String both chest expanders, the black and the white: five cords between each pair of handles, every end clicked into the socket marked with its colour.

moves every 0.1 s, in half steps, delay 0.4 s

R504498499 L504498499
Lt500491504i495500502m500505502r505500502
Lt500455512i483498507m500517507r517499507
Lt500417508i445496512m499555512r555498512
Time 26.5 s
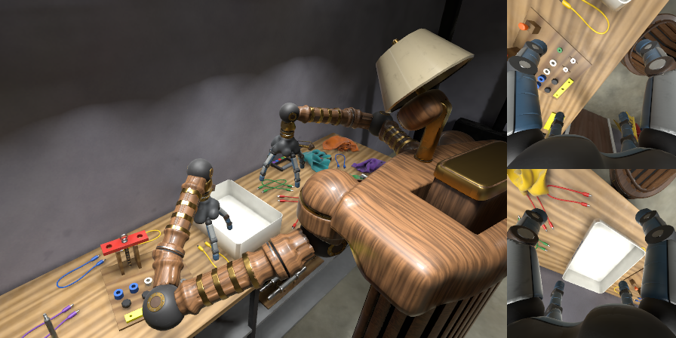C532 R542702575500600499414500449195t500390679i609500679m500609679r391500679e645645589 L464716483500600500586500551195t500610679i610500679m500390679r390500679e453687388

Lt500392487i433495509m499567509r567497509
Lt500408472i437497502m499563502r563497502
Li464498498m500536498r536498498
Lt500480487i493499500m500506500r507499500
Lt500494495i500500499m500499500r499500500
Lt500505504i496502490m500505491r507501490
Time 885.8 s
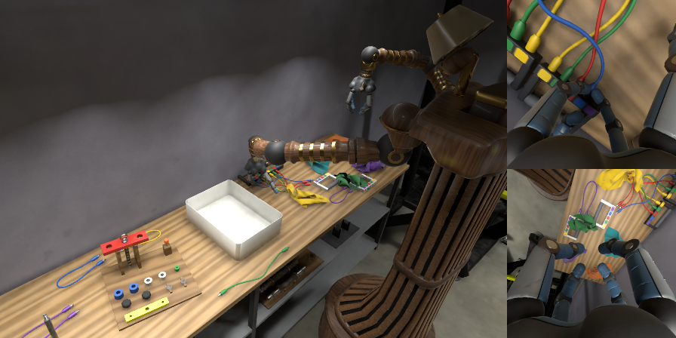C532 R644664673500600500459500591044t500468678i531500679m500531678r468500679e742610705 L520781663510599511570501428163t500648655i510495676m500466632r488501678e533670561

Li506502502r502500500
Li503501503
Li496501501r503500499
Li492500499
Li492499499
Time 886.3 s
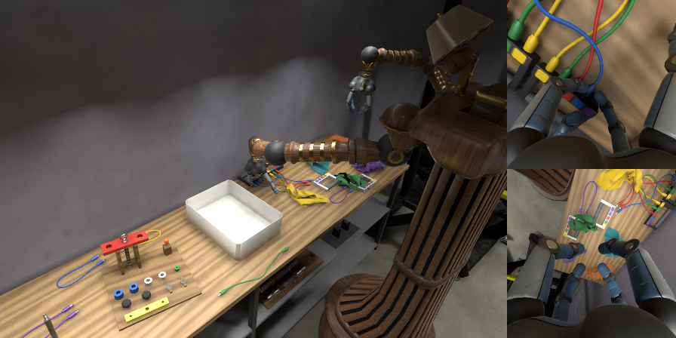C532 R644664673500600500459500591044t500468678i531500679m500531678r468500679e742610705 L520781663511599511570500428163t500648655i517495674m500466632r479501678e533670561

Li492498499
Li495498500
Li498498500r501500500
Li503498500r502501500
L503500495i508498501r504501499
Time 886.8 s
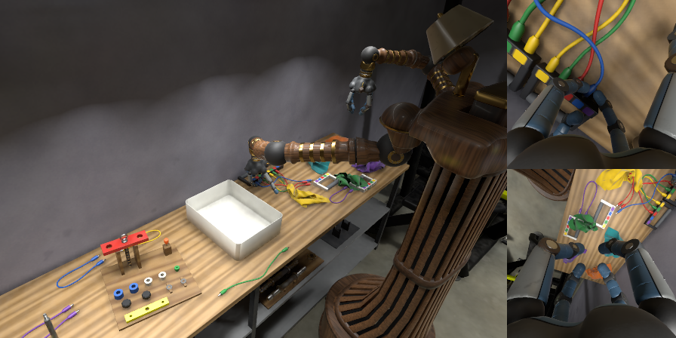C532 R644664673500600500459500591044t500468678i531500679m500531678r468500679e742610705 L521781663511599511570500428163t500648655i513496675m500466632r483501678e533670561

L507500493r505501499
L511498490i508500500
L513498490i507503501r502501499
Li505505501r498500500
L504498497i500505501
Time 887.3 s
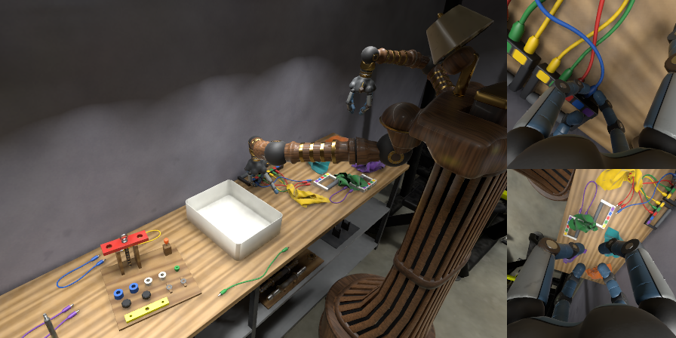C532 R644664673500600500459500591044t500468678i531500679m500531678r468500679e742610705 L521781663511599511570500428163t500648655i512494676m500466632r483501678e533670560

Li495503501r497499501
Li494500500
Li496500501
hold
Li498501501
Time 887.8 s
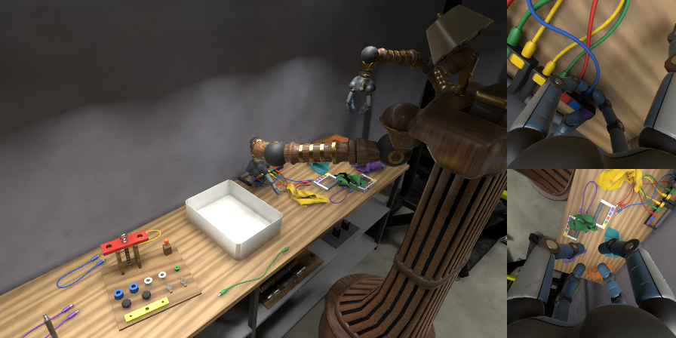C532 R644664673500600500459500591044t500468678i531500679m500531678r468500679e742610705 L523781661511599511570500428163t500648655i519498676m500466632r484501677e533670559

Li497501501
hold
Li497500500
Li498499499
Li500498498
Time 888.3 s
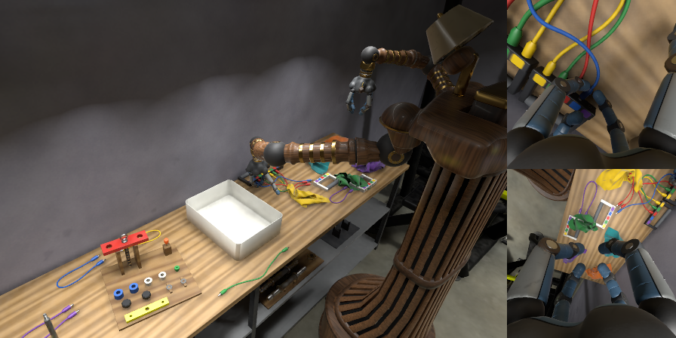C532 R644664673500600500459500591044t500468678i531500679m500531678r468500679e742610705 L523781661511599511570500428163t500648655i515499678m500466632r483501678e533670559

L506498497498496502500i505497500
L509498495496492503500i507498500
L511496494496490503500i504500500e502490514
L511496494497492505500i499502500r499499501
L508496497498494502500i498503501
